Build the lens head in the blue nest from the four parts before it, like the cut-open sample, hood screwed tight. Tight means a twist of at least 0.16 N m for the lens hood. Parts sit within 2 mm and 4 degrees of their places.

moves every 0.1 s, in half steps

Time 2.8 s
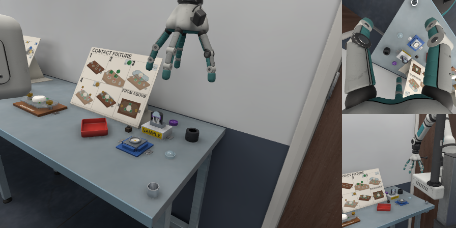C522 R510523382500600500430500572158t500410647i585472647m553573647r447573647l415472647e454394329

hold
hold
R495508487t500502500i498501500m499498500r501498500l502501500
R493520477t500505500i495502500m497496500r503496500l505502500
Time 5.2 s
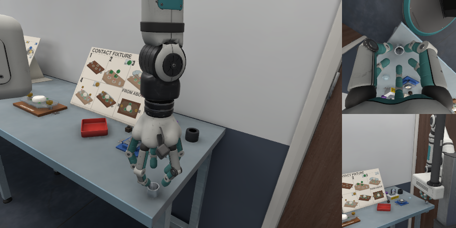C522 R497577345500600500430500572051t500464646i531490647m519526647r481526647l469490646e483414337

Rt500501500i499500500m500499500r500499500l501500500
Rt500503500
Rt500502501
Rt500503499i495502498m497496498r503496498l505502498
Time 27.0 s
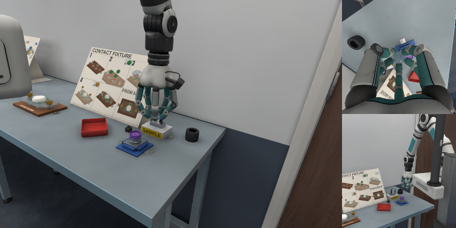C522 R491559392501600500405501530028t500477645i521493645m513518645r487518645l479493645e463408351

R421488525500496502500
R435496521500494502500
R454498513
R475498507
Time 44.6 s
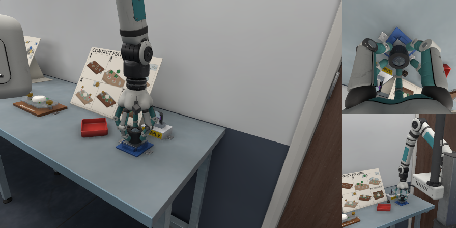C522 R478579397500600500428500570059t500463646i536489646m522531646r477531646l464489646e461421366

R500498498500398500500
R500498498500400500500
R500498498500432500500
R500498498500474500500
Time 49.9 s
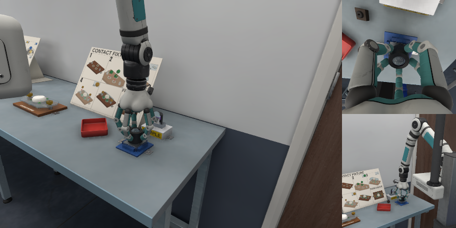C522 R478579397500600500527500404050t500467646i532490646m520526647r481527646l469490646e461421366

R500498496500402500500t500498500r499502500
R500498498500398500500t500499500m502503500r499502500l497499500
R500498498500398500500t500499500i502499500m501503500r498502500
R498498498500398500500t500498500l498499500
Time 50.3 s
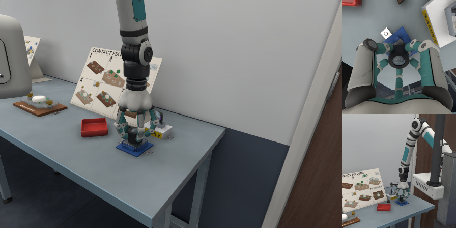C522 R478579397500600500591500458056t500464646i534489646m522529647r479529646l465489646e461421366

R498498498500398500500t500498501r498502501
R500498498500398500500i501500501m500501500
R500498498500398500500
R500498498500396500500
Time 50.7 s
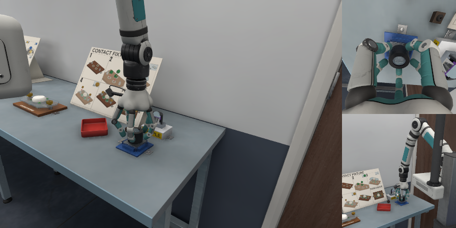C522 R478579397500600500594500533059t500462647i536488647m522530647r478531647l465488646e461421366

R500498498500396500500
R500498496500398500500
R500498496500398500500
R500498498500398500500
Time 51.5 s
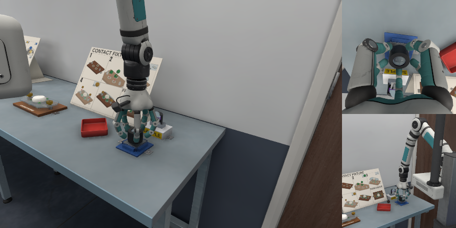C522 R478579397500600500477500597059t500462647i536488647m522530647r478531647l465488646e461421365

R498498498500396500500
R498498498500396500500
R500498498500398500500
R500498498500398500500
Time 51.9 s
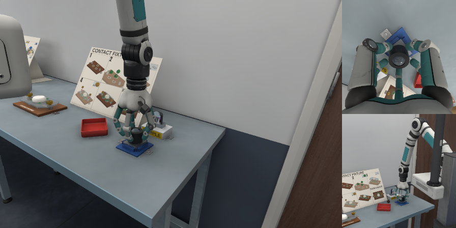C522 R478579397500600500410500545059t500462647i536488647m522530647r478531647l465488646e461421366

R500498496500402500500
R500498496500436500500
hold
hold
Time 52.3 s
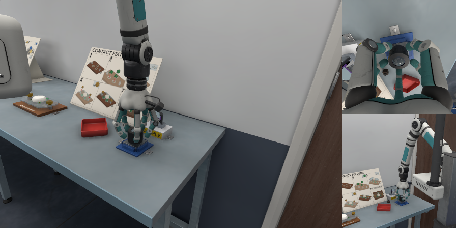C522 R478579397500600499400500508059t500462647i536488647m522530647r478531647l465488646e461421366

hold
Rt500504500i496501500m498497500r502497500l502501501
R500496498t500505500i494502500m497496500r503495500l504502501
R500498498t500505500m497496500l504502500
R498500498t500505500i494502500m497496500r503495500l506502500
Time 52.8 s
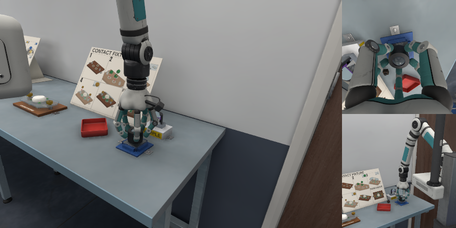C522 R478579397500600499400500508051t500467647i531490647m520527647r480527647l467489647e461421365

R498502498t500501499i498501499m499499499r501499499l502501499
R500502498500506500500t500504499i494502498m497496498r504495498l506502498
R500502498500542500500t500507497i490503495m494492496r506492496l510503496
R500500496502582500500t500508497i488504495m493491496r507490495l512503495
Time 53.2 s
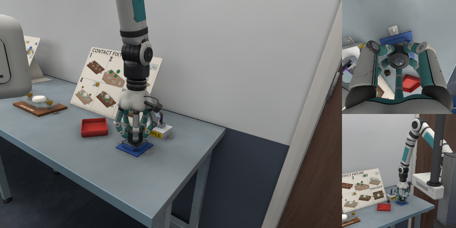C522 R478580397500600499402500522046t500469646i529490646m519525646r482525646l470491646e461421366

R500500496502600500500
R500500498500602500500
R500500498500602500500
R500498496500602500500
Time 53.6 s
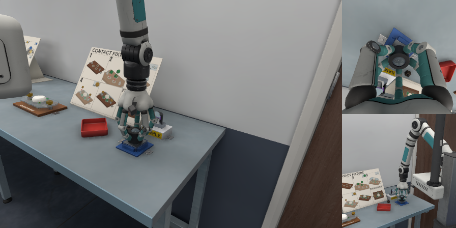C522 R478580397500600500444500583045t500470646i528491646m518524646r482525646l471491646e461421366

R500498496500604500500
R500500498500604500500
R500498498500602500500
R500498496500602500500
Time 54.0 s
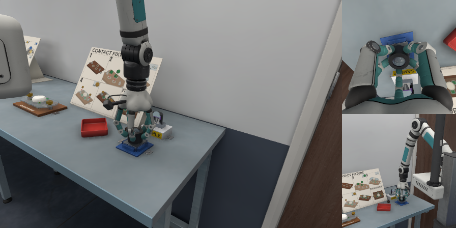C522 R478580397500600500509500600045t500470646i528491646m518524646r482525646l471491646e461421366

R500498496500602500500
R500498496500604500500
R500498496500604500500
R500498496502602500500
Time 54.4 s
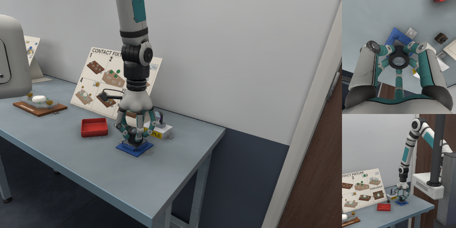C522 R478580397500600500583500556045t500470646i528491646m518524646r482525646l471491646e461421366

R500498496500602500500
R500498496500602500500
R500498498500602500500i489505495m493492496l510502496
R500498496500604500500
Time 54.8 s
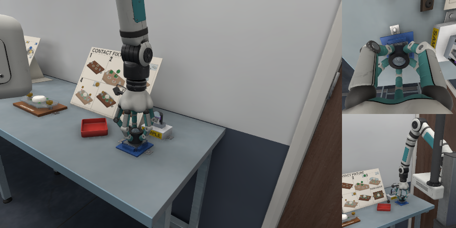C522 R478580397500600500600500492045t500470646i528490646m518524646r482525646l471491646e461421366

R500498496500604500500
R500498496500602500500
R500498496500602500500
R500498496500602500500
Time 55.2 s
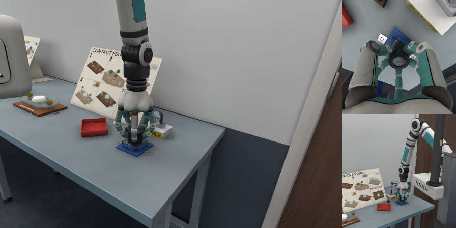C522 R478580397500600500558500418045t500470646i528491646m518524646r482525646l471490646e461421366

R498498498500598500500
R498498498500564500500
R500498496500524500500
hold
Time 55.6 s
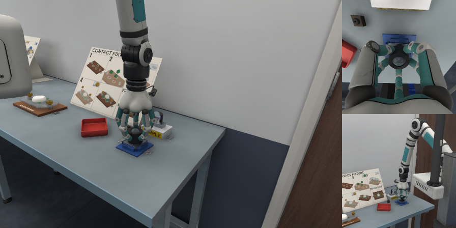C522 R478580397500600500513500401045t500470646i528491646m518524646r482524646l471490646e461421366

hold
R498496498t500506498i491504497m495494497r505493497l508502497
Rt500502499i497502499m498498499r502497499l503501499
Rt500499500i501500500m501500500r500501500l499500500
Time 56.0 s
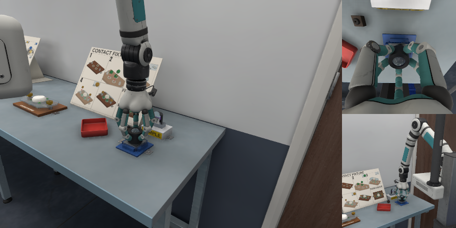C522 R478580397500600500513500401046t500469646i529491646m518525646r481525646l470490646e461421366

R500496496
Rt500499500m500501500r500501500l499500500
R500498498500494500500i501500500m500501500r499501500
R500498498500458500500t500498500i502499500m501503500r498502500l498499500
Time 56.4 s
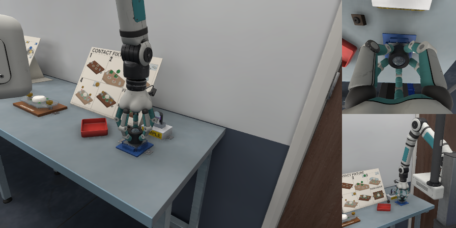C522 R478580397500600500519500402049t500467646i531490646m519526646r480526646l469490646e461421366

R500498498500418500500t500496500i504499500m502503500r498503500l496499500
R500498498500400500500l497499500
R500498498500398500500i503499500m502502500r499502500
R500498498500398500500t500499500i502499500m501502500l498500500
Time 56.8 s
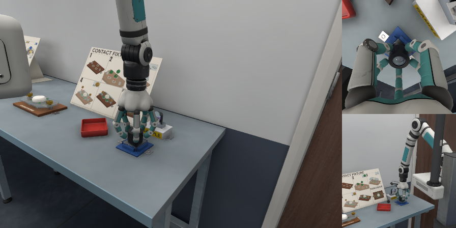C522 R478580397500600500581500441056t500464646i534489646m521529646r479529646l466489646e461421366

R500498498500398500500t500499500i502499500r499501500
R500498498502396500500r499501500
R500498498502396500500
R500498496500398500500t500499500
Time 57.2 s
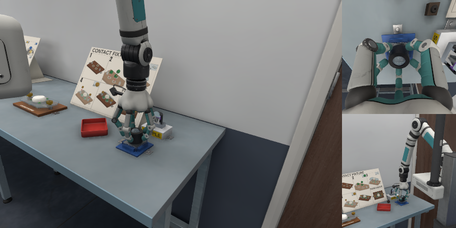C522 R478580397500600501599500515058t500463646i536488647m522530646r478530646l465489646e461421366

R500498496500398500500r500501500
R500498498500398500500
R500498498500398500500
R500498498500398500500
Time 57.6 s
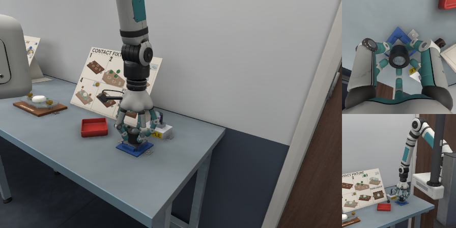C522 R478579397500600500568500574059t500462646i536488647m522530646r478531646l464489646e461421366

R500498498500398500500
R500498498500396500500
R498498498500396500500
R498498498500398500500
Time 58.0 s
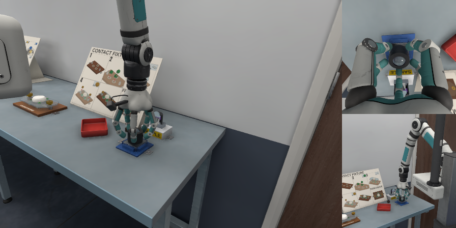C522 R477579397499600500486500599059t500462646i536488647m522530646r478531646l464489646e461421366

R500498498500398500500
R500498498500398500500
R500498496500398500500
R500498496500398500500
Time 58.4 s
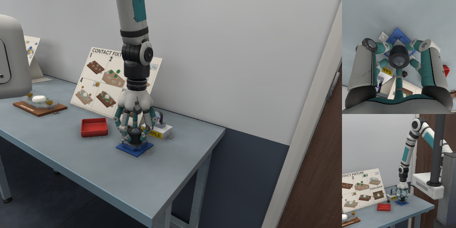C522 R478579397499600499421500561059t500462646i536488647m522530646r478531646l464489646e461421366

R500498498502398500500
R500498498502402500500
R500498498500436498500
R500498498500476498500
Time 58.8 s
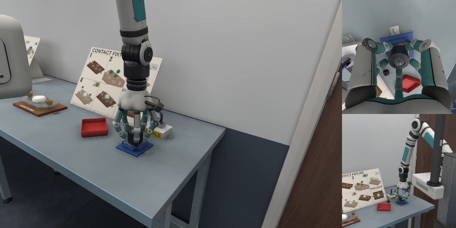C522 R478579397500600500400500508059t500462646i536488647m522530646r478531646l464489646e461421366

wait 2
Rt500501500i499501500r500499500l501500500
Rt500504500i496502500m498497500r502496500l504501500
Ri495502500
R498500498t500504500i495501500r503497500l504501500
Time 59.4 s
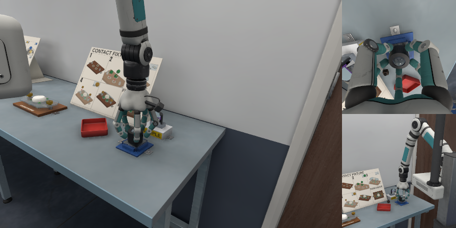C522 R478579397500600500400500508054t500465646i533490647m520528646r479528646l467489646e461421366

Rt500504500i495501500m498497500r503497500l504501500
R500502498500508500500t500504500i496501500r503497500l504501500
R500502496500544500500t500504500m498497500r502497500
R500500496500582500500t500501500i498501499m500499500r501499500l501500500
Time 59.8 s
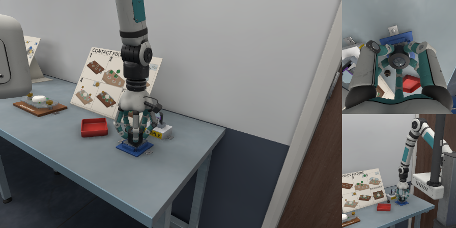C522 R478580397500600500402500522047t500469647i530490647m519526646r482526647l470490647e461422366

R500500496500600500500t500503498i493503497m497496498r503494497l506502497
R500500498502604500500t500506497i489504495m494492496r506490495l511503495
R500500498502604500500t500508497i488504495m493491496r507489495l512503495
R500498496500604500500
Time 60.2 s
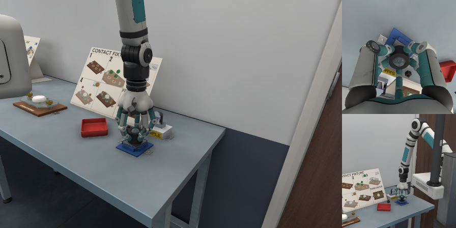C522 R478580397500600500445500584045t500470646i529490646m518525646r483525646l471491646e461422366

R500498496500604502500r506490496
R500498498502604500500
R500498498500604500500
R500498498500604500500
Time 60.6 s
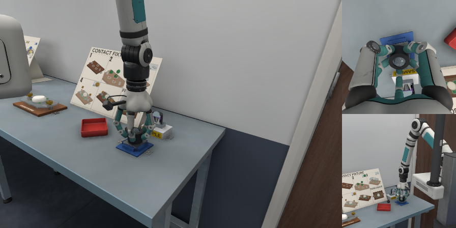C522 R478580397500600500521500598045t500470646i529490646m518525646r483525646l471491646e461422366

R500498496500604500500
R500498496502604500500
R500498496502604500500
R500498498500604500500
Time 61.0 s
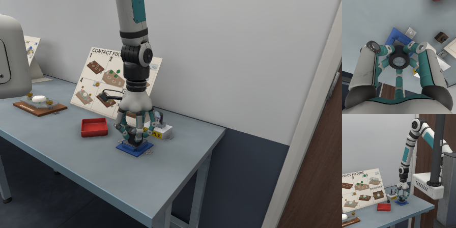C522 R478580397500600500578500562045t500470646i529490646m518525646r483525646l471491646e461422366

R500498498500604500500
R500498496500604500500
R500498496500604500500
R500498496500604500500
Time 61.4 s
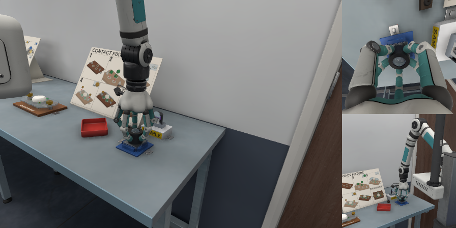C522 R478580397500600500598500479044t500470646i529490646m518524646r483525646l471491646e461422366

R500498496500604500500t500507497i489506495m493493496r505490495l511502496
R500496496500602500500
R500496496500592500500
R500498496500578500500
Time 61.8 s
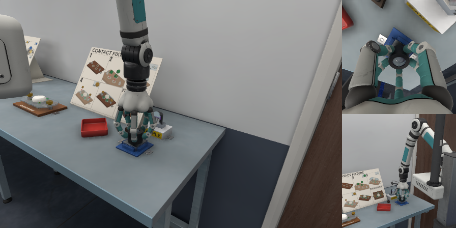C522 R478580397500600500557500418044t500470646i529490646m518524646r483525646l471491646e461422366

R500498496500562498500
R500498496500550498500
R500498496500540500500m491495496r503489496l512501496
R500496496500532500500i490509495r501488496l512499496
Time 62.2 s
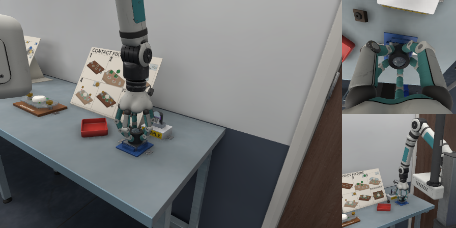C522 R478580397500600500522500402044t500470646i527487646m520522645r485526646l470493646e461422366

R500496496500520500500i491512496m488497496r500487496l513496496
Ri492513496r499486496
hold
Ri493514495m487498496l513495495
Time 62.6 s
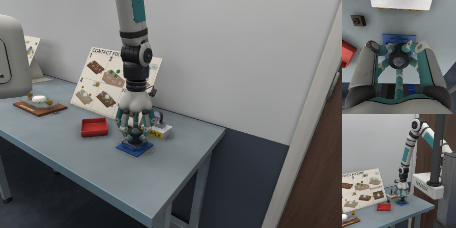C522 R478580397500600500515500401045t500469646i527487646m520523645r483525646l471492646e461422366

Rt500505498i493506497m490498497r502491497l510497497
Rt500502499i498503499m498498499r501497499l503499499
R500496496t500499500i499500500m503498500r501501500l499501500
Ri500501500m503499500r500501500l499501500
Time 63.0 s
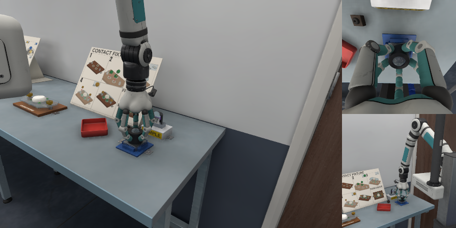C522 R478580397500600500514500401046t500468646i528485646m519525646r483525646l470491646e461421366

R500496498i501501500m503499500r499501500l499501500
Rt500499500m502500500r499501500l499500500
Rt500497500i503500500m503502500r498503500l497499500
Rt500492500i509500499m504506500r496506500l493497500
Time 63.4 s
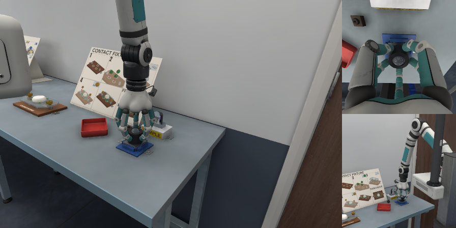C522 R478580397500600500513500401050t500466646i529486647m522525646r482527646l468492646e461421366

R500496498t500490500i512500499m505510500r493508500l490496500
R500480498t500489500i513499500m505512500r492509500l489495500
R500462498t500489500i512498500m506512500r492510500l489495500
R498438496t500489500i512497500m506511500r492510500l489495500
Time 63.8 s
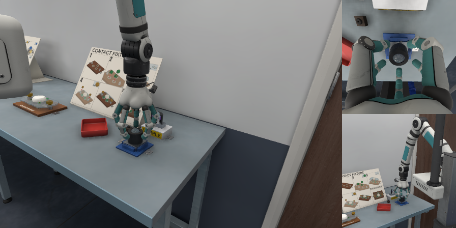C522 R478576397500600500513500401075t500454646i543485646m527537646r474537646l457487646e460418364

R497420492t500489500i512497500m507510500r492510500l488496500
R492408483t500492500l491497500
R485410470
R477428455
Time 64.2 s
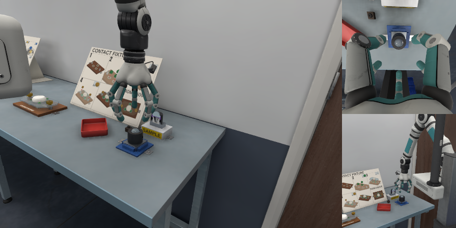C522 R476557394501600501513500401098t500443646i554482646m534546646r467546646l446483646e453404351

R472452446
R475474453
R484490468
R492498483
